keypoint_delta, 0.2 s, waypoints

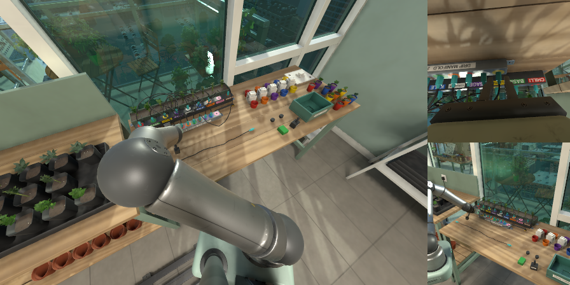R -240 603 485, -35 68 65, -88 0 -47, 23. Base. Head 11 56. Camera 664, 0 83 56, 100 0 0

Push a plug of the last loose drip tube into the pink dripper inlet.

R519465485495513486498513481 B500500500 E501500
